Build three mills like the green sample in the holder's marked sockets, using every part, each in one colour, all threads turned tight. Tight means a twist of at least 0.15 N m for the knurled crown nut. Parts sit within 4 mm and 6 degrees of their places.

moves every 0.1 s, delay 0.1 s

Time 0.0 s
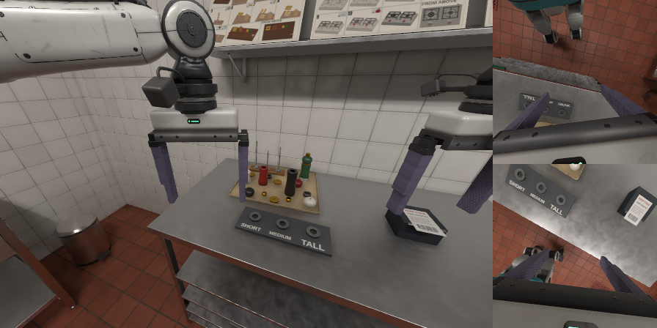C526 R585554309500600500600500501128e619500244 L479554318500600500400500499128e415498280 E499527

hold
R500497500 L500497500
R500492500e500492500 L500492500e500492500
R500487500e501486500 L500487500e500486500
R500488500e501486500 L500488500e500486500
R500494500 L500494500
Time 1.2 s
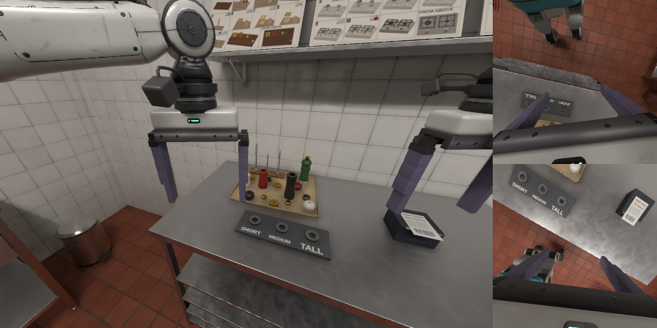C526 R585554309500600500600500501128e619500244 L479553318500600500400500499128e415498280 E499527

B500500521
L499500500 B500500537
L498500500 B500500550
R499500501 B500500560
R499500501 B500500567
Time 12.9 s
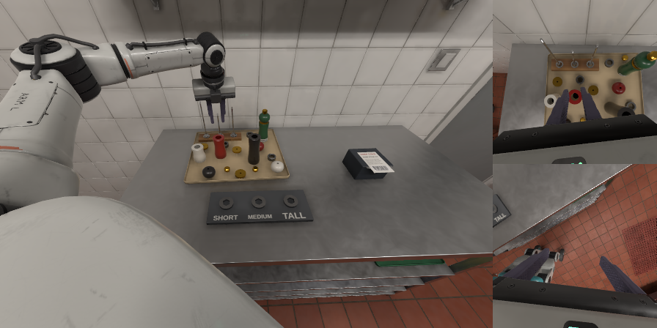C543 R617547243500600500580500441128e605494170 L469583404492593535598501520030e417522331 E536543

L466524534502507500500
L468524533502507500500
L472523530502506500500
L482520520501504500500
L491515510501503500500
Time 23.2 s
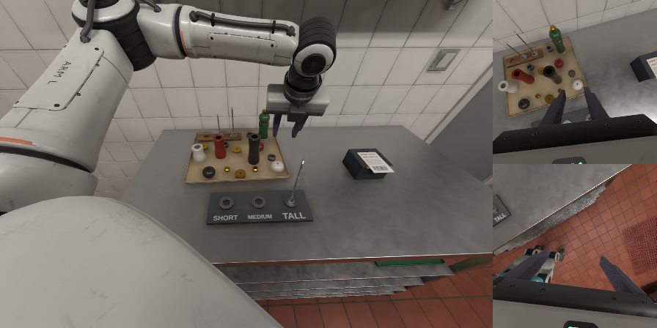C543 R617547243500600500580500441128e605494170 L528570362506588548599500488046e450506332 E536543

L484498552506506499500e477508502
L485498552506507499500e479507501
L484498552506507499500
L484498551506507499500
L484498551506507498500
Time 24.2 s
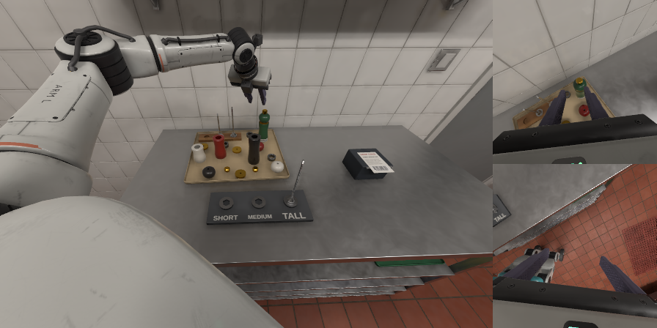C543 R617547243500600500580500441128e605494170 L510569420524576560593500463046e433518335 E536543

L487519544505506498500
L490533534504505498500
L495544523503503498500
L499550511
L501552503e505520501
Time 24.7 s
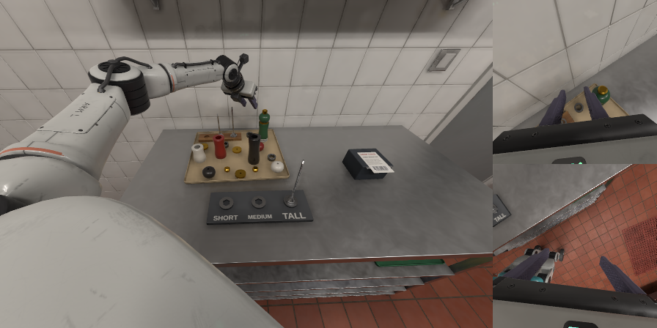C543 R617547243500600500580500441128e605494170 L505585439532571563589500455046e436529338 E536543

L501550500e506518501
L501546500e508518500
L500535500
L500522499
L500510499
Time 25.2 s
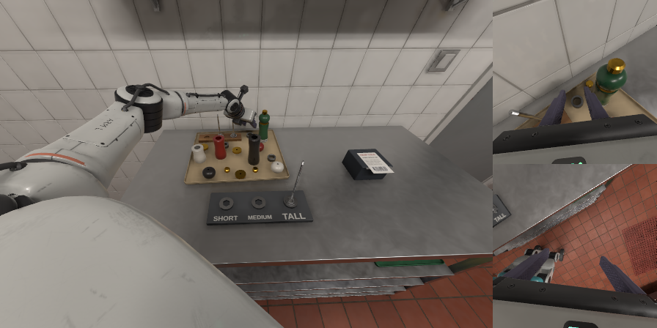C543 R617548243500600500580500441128e605494170 L505609439532571563589500455046e440540338 E536543

hold
L500500500
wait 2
L500508500
L500517500
L500521500
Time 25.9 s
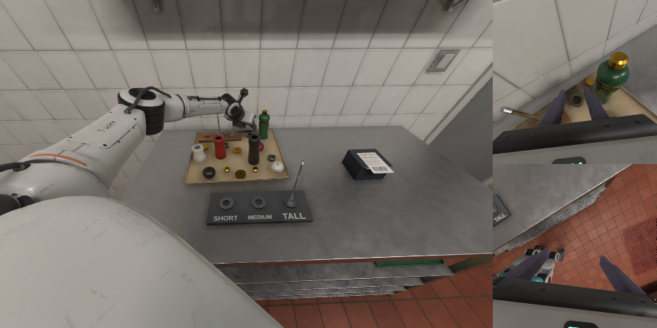C543 R617548243500600500580500441128e605494170 L505612439532571563589500455046e441542339 E536543

L500520500
L500516500
L500512500
L500506500
hold
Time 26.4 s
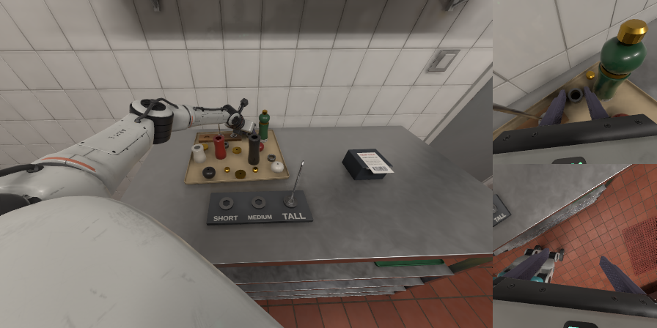C543 R617548243500600500580500441128e605494170 L505622439532571563589500455046e444548338 E536543

hold
L500499500500501500460
L500500500500501500460
L500500500500500500460
L500500500
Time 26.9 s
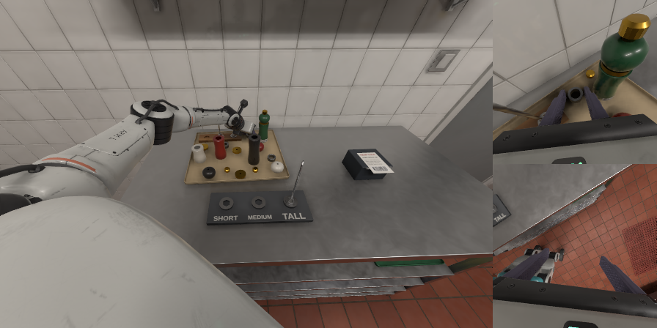C543 R617548243500600500580500441128e605494170 L505622439533571563589500454042e444549338 E536543

L500500500500500500463
hold
L500498500
L500490500
L500478500
L500465500
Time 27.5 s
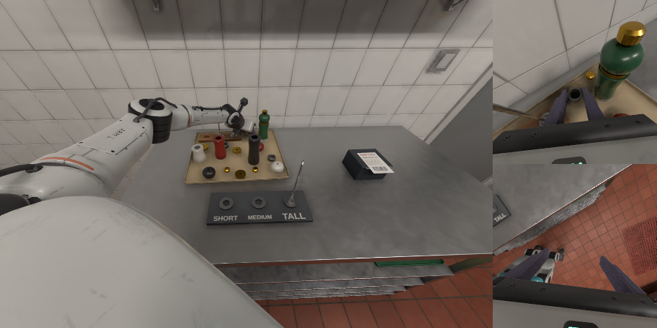C543 R617548243500600500580500441128e605494170 L505618439532571563589500454036e442546338 E536543

L500454500e488475501
L500449499500500500500e490473500
L500448499e491475499
L502447497e492477498
L503449491e490477497
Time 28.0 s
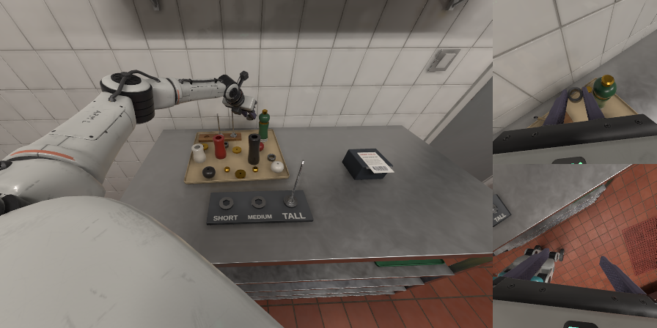C543 R617547243500600500580500441128e605494170 L505593439532571563589500454036e438535338 E536543

L507455479500499500500e486476495
L510464468500498500500
L513476459500498500500
L515486453500498500500
L516493450499497500500
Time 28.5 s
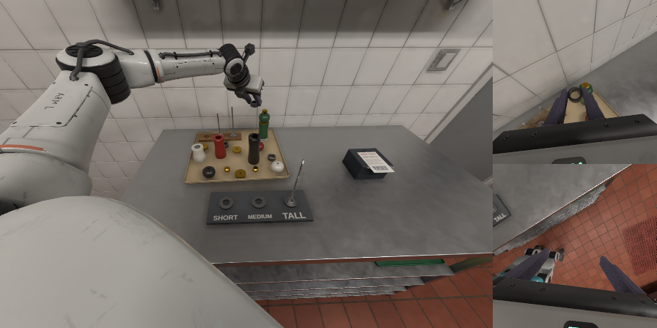C543 R617547243500600500580500441128e605494170 L510572423531570564590500457036e430523336 E536543

L516495450499497500500
L516495450499498500500e498489497
L517495449499498500500
L517495449499497500500
L517495450
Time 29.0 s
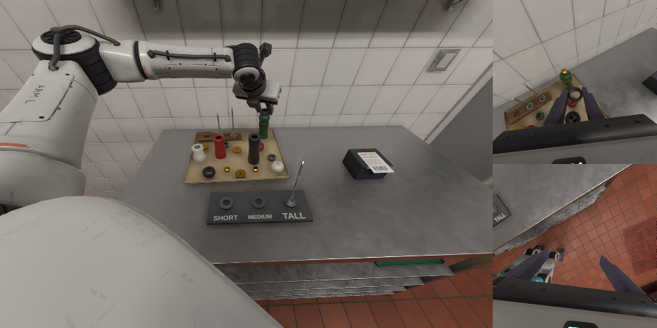C543 R617547243500600500580500441128e605494170 L518569395527570565592500462036e426517334 E536543

L517496449500498500500
L517496449500497500500
L517494449e525484499
L517495449499498501500
L516495450499497501500
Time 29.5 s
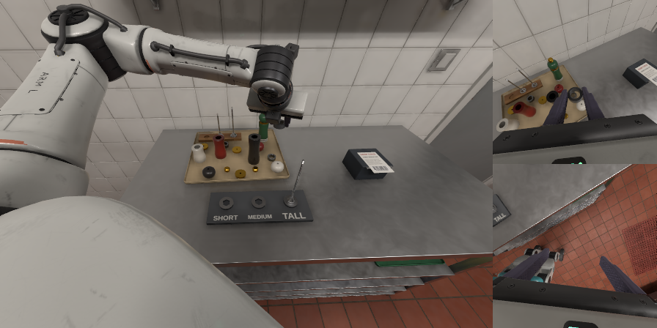C543 R617547243500600500580500441128e605494170 L527566367524570567594500466036e435511334 E536543

L516495451499497500500
L515495453499498500500
L514497458500498500500
L510503470
L505508484e515496496
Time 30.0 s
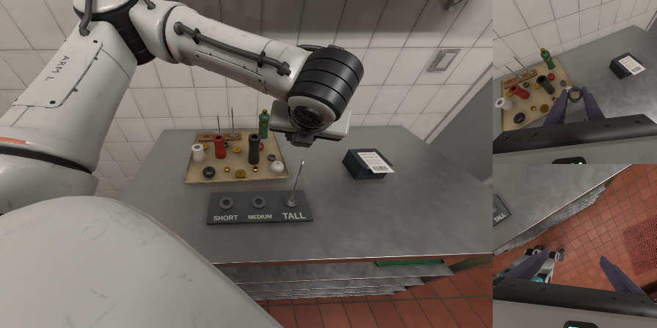C543 R617547243500600500580500441128e605494170 L535564342521570568596500470036e453504331 E536543

L502506494
hold
hold
L500500500
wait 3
L501500495
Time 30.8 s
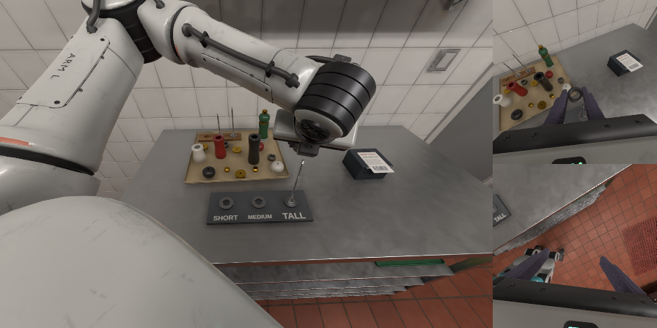C543 R617547243500600500580500441128e605494170 L535566339521571568596500470036e457503330 E536543

L502501490
L503502488
L503502488
L502503491
L501505494
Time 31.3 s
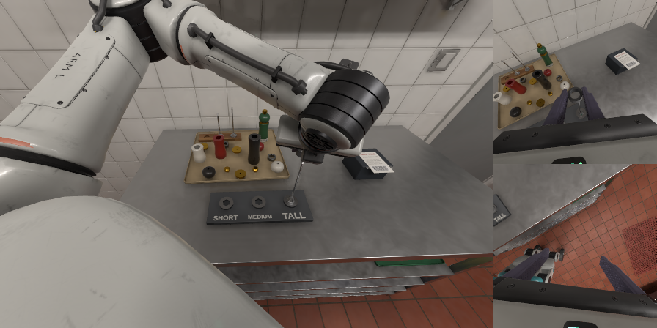C543 R617547243500600500580500441128e605494170 L536566335521571568596500470036e461502329 E536543

L501511497
L500519499
L500529500
L500537500
L500541500
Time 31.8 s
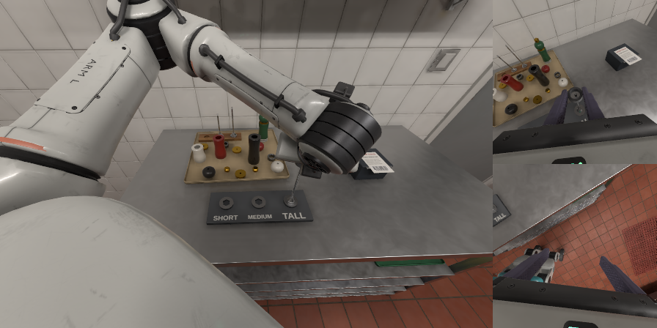C543 R617547243500600500580500441128e605494170 L537575333521571568596500470036e465506330 E536543

L500542500
L500542499
L500541499e514521501
L500539500
L500535500
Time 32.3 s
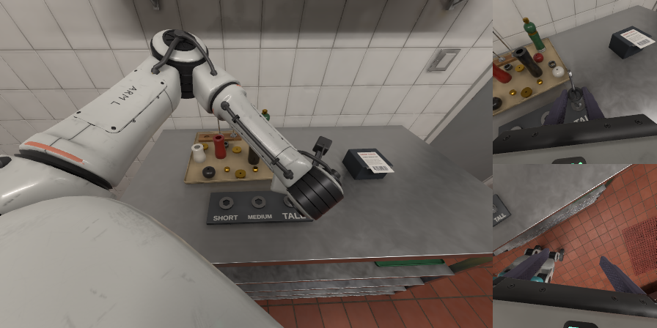C543 R617547243500600500580500441128e605494170 L537598333521570568596500471036e472519332 E536543

L500526500
L499518500
L500513500
L500512500
L500511500
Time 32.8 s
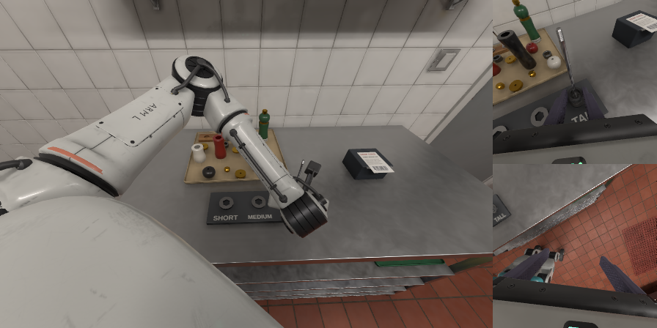C543 R617547243500600500580500441128e605494170 L537612333521571568596500470036e475527333 E536543

L500510499
hold
L500502500
hold
hold
L499502500499499500527
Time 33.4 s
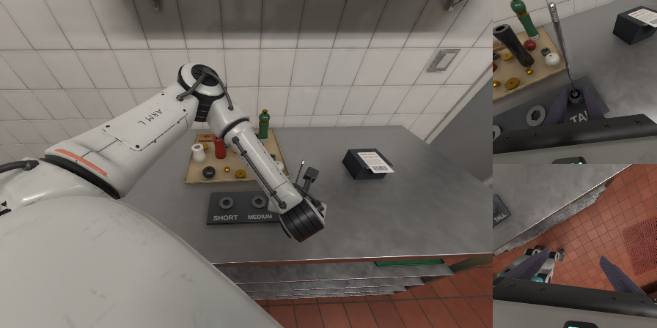C543 R617547243500600500580500441128e605494170 L537615333521570568596500470036e477530332 E536543

hold
hold
hold
hold
hold
L500495500
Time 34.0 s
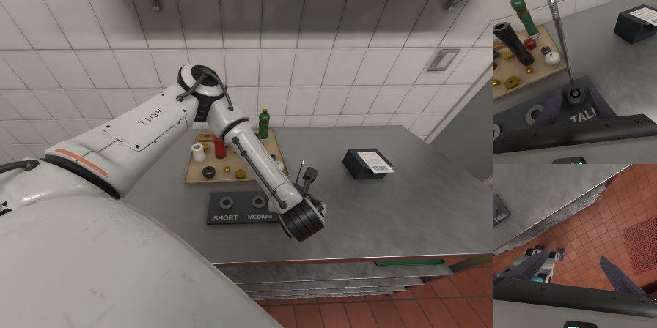C543 R617547243500600500580500441128e605494170 L537616333520571568596500471063e476530332 E536543

L500486500
L500474500
L501462500
L500454500e488468498
L500450500
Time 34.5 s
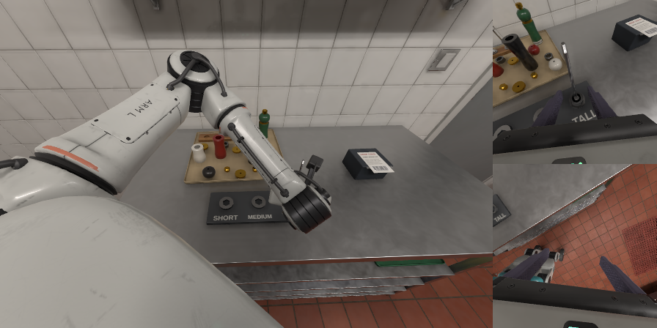C543 R617547243500600500580500441128e605494170 L537605333521571567596499471063e473523333 E536543

L500449500
L500450500
L498450503
L497451507499499501500
L492460517497497501500
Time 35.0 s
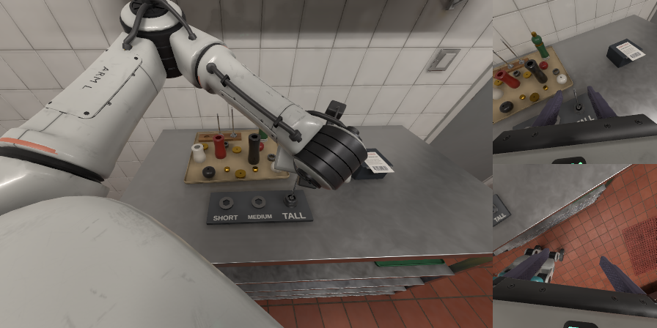C543 R617547243500600500580500441128e605494170 L537577333521571567596500471063e465507331 E536543

L484476530495495501500
L479493539493493502500
L478507542493493502500e472509506
L478515543493493501500e475513506
L477517543493492501500e478515506
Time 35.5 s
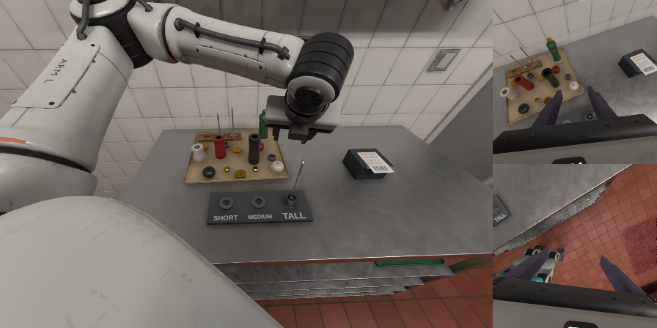C543 R617547243500600500580500441128e605494170 L528567350512578561598500480063e449506332 E536543

L477518542492492501500e482515505
L478518541492493501500e485514504
L478517541493493501500e488513503
L479517542493493500500e492512503
L480517540493493500500
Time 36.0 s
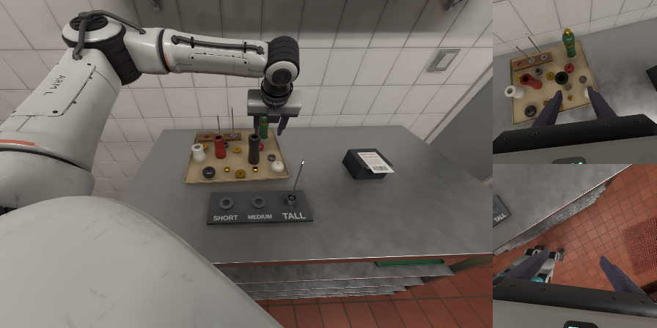C543 R617547243500600500580500441128e605494170 L516577373502587549600500494063e440514335 E536543

L481517537493493500500
L485516528495495499500
L491514516498497499500
L496510507
L500505502500500500500
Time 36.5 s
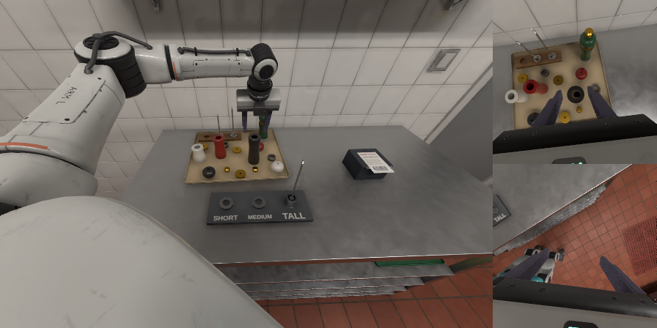C543 R617548243500600500580500441128e605494170 L507586390498592539600500505063e438520336 E536543

hold
hold
L500499500
hold
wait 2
L500508499
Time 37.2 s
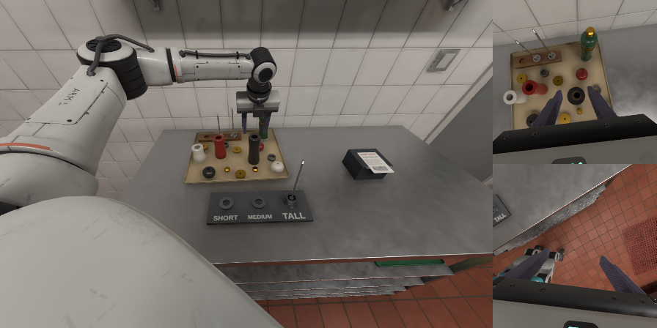C543 R617548243500600500580500441128e605494170 L507587391498592539600500505063e439521337 E536543

L500515499
L500519500
L500519500
L500515500
L500511500
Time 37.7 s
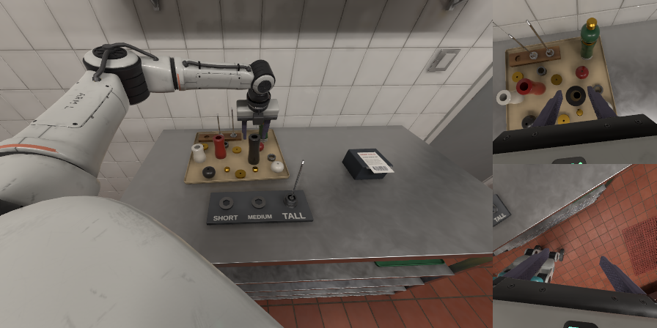C543 R617548243500600500580500441128e605494170 L507595391498592539600500505063e439524337 E536543

L500506500
hold
hold
L500500500500500500460
L500500500500500500460
L500500500500500500460
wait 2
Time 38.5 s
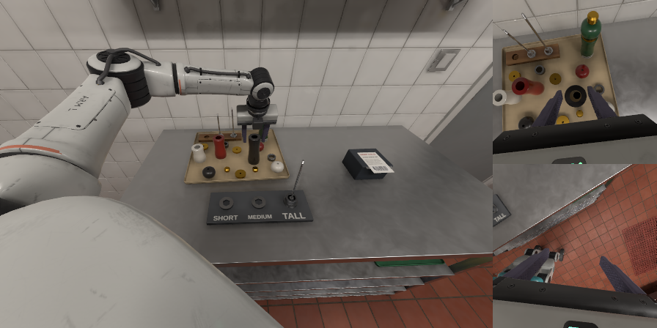C543 R617548243500600500580500441128e605494170 L507598391498592539600500505063e439525338 E536543

L500500500500500501460
L500498500500500500490e501494499
L501491499500500500490e502492499
L503480496500500500490
L507472486
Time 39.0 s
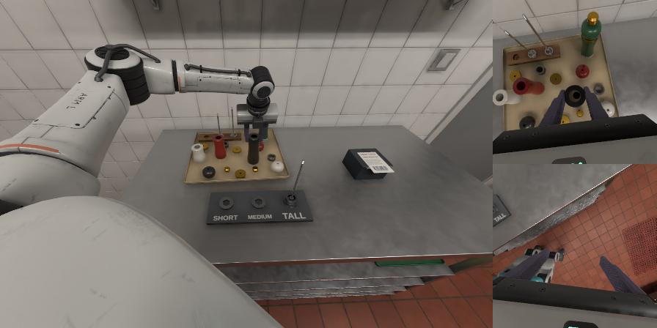C543 R617547243500600500580500441128e605494170 L507596390498592539600500505045e439523337 E536543

L512466476
L516464470
L518465468
L518465467
L518465466e514479494
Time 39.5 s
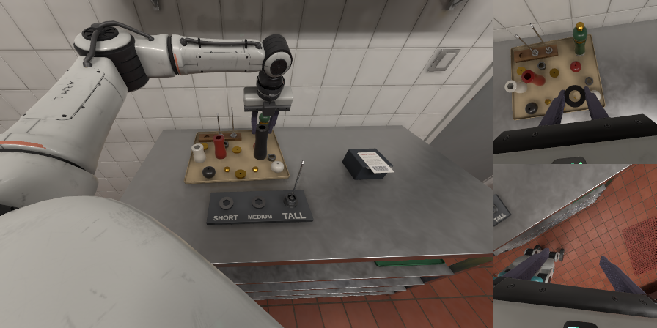C543 R617547243500600500580500441128e605494170 L514578378498592539600500505045e442516336 E536543

L518465466e515477492
L518465467
L518465467
L518465467
L517465467
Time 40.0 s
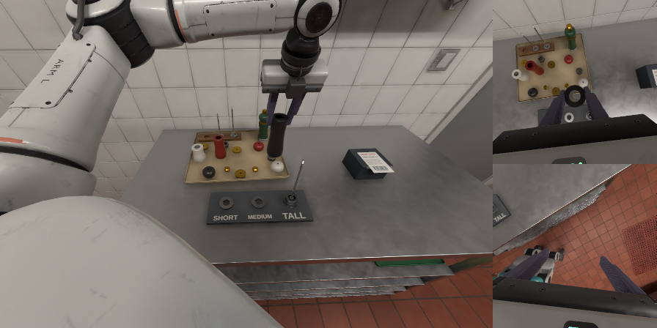C543 R617547243500600500580500441128e605494170 L525557357498592539600500505045e452502330 E536543

L517465466
L518465466e521476483
L518467468e519471477
L516479471e516477480
L512493476e513489488
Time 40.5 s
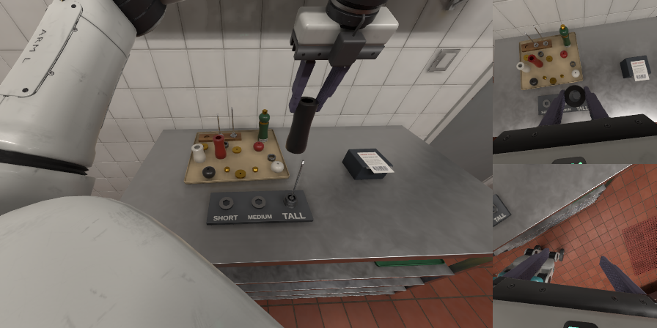C543 R617547243500600500580500441128e605494170 L533540340498592539600500505045e461492323 E536543

L507506487
L502512496
L500509500
L500503501
L500500500
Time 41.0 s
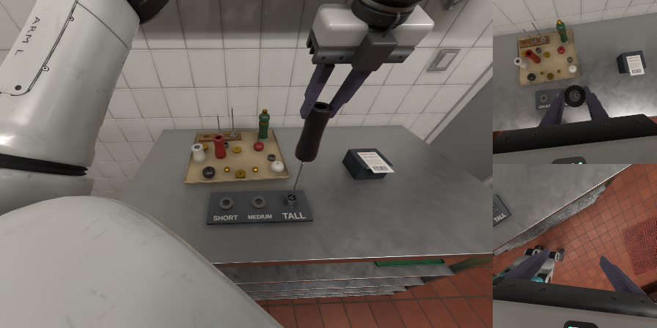C543 R617547243500600500580500441128e605494170 L537541334498592539600500505045e465490320 E536543

hold
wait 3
L499503500
L499507501
L499513501
L500519500
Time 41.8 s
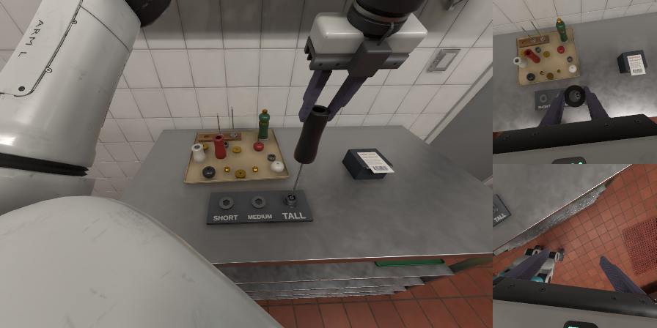C543 R617547243500600500580500441128e605494170 L536545334498592539600500505045e464492322 E536543

L500528500
L500535500e500511507
L500540500e501512507
L499541499500500499500e500514509
L497541499500500498500e497515510
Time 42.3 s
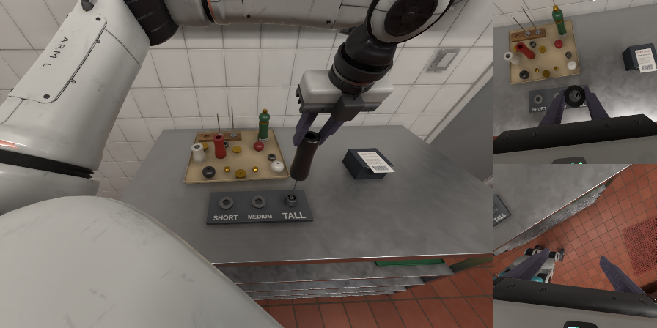C543 R617547243500600500580500441128e605494170 L536562334498592539600500505045e464496325 E536543

L496539500500500497500e494515510
L496534500500500497500e494514509
L496528500500500498500e496512507
L498521499500500499500e498509505
L500515500e501506503
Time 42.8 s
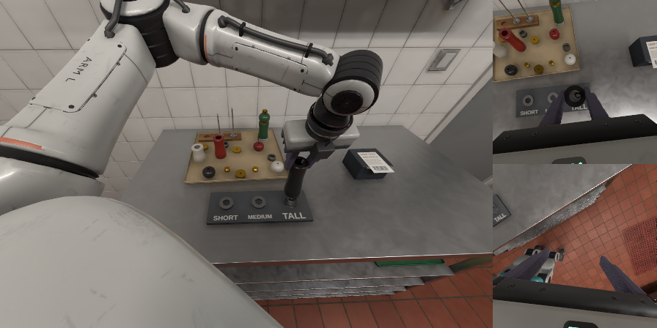C543 R617547243500600500580500441128e605494170 L534581334502592539600495505045e462504330 E536543

L500512500
L500511500
L500509499
L500506499
L501503499500500499500
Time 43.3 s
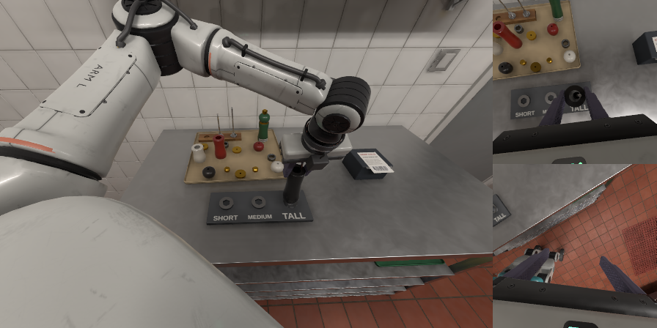C543 R617548243500600500580500441128e605494170 L534588334502592539600495505045e463508331 E536543

L502501498
L502501498500500498500
L503501499
L502501501
L502501503499500499500
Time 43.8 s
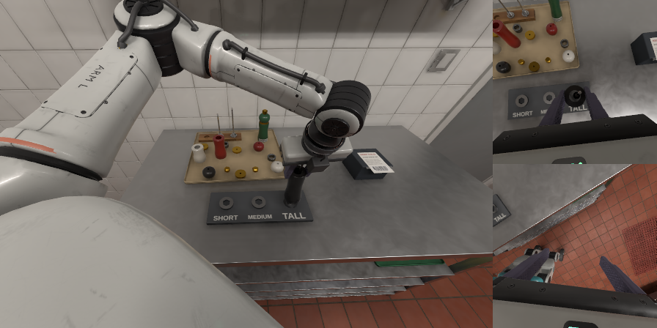C543 R617548243500600500580500441128e605494170 L535588333504591540600494505045e464508331 E536543

L501501504
L500501503
L500500502500500500500
L500500500
L500501499501500502500
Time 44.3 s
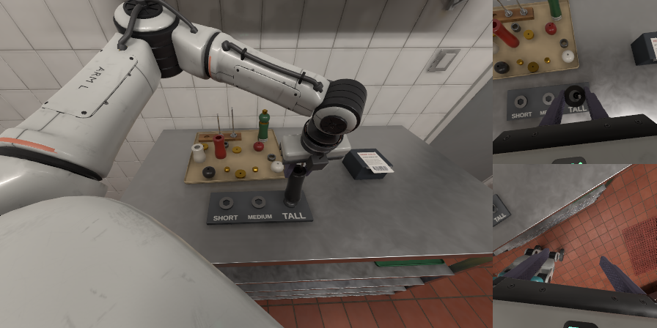C543 R617547243500600500580500441128e605494170 L535588335504592539600493505045e463509332 E536543

L501502498501500504500
L502502498500500504500
L503502499499500504500
hold
L501500500500500501500
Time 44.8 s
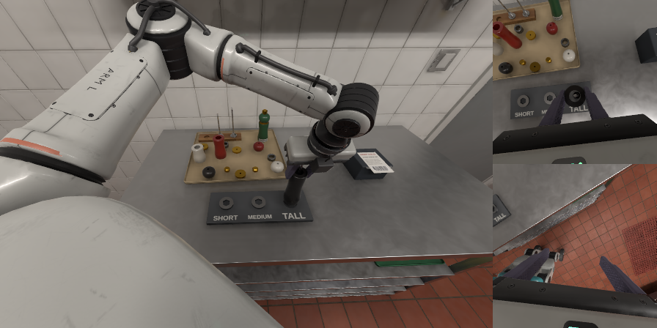C543 R617548243500600500580500441128e605494170 L536590334498592539600500506045e468509330 E536543

hold
hold
hold
L500503500
L501505500
L501507500
